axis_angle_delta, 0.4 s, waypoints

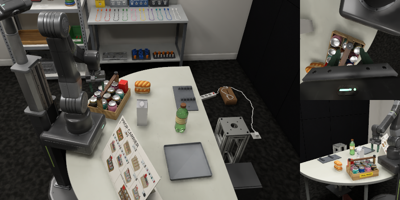R 93 218 242, 0 1 -100, -93 -37 0, 58. Base. Camera 649 -879 1184, -15 74 -65, 98 22 2

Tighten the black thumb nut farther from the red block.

position: 0.0 0.0 4.6; rotation: -0.97 -0.21 0.12 0.2
base: 0.0 0.0 0.0
